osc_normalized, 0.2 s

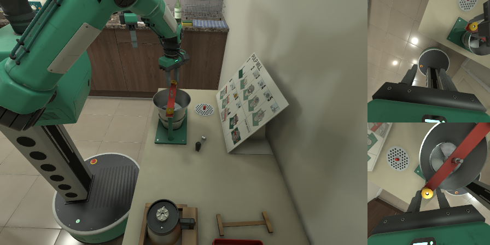R 505 69 182, 0 0 -100, -77 -64 0, 39. L 347 204 312, -1 -1 -100, 11 -99 1, 60. Base. Camera 450 -674 624, 11 72 -68, 99 -13 2

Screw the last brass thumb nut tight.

[0.003, 0.000, -0.002, -0.001, 0.000, 0.656, 0.29, 0.005, -0.003, -0.001, 0.000, 0.000, 0.000, -0.09, -0.002, 0.000, 0.000]
